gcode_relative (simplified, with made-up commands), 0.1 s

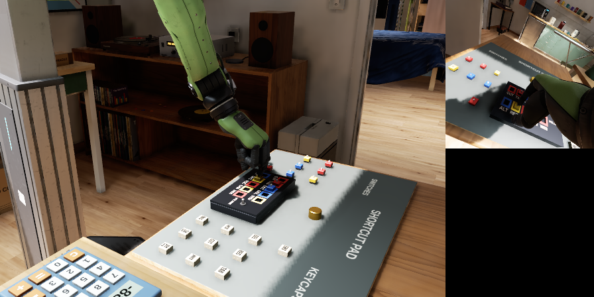R 182 -532 61, 13 6 -99, 16 -99 -4, 13, tips 15 27 125, 15 67 126, 6 44 74, -10 40 66. Base. Camera -452 -1083 445, 65 66 -37, 72 -70 0

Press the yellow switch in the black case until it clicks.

G91 G1 X-0.1 Y0.2 Z2.8 A-0.5 B0.0 C-0.2 S13.5
